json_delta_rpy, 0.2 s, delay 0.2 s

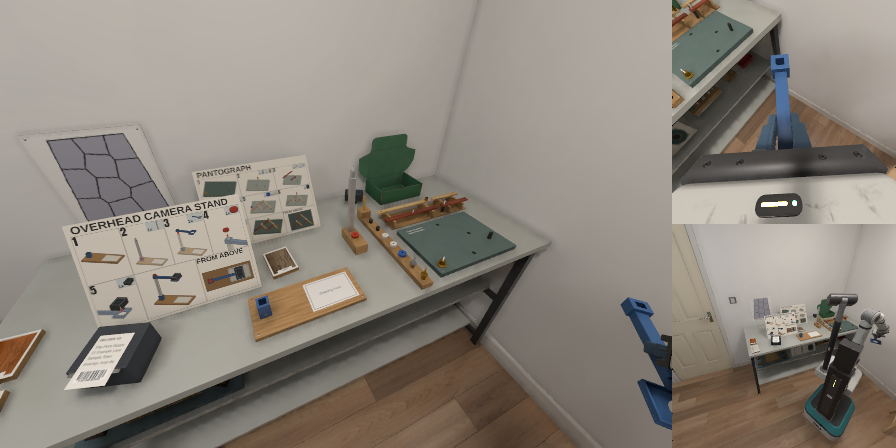R 528 -66 205, 67 18 -72, 26 -97 0, 19. Base. Head 42 36. Camera -11 208 635, 60 54 -59, 67 -74 0

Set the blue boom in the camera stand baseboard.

{"arm": {"grip": 0.00}, "base": {"forward": 10.7, "left": -0.3, "turn_left": 0.4}}
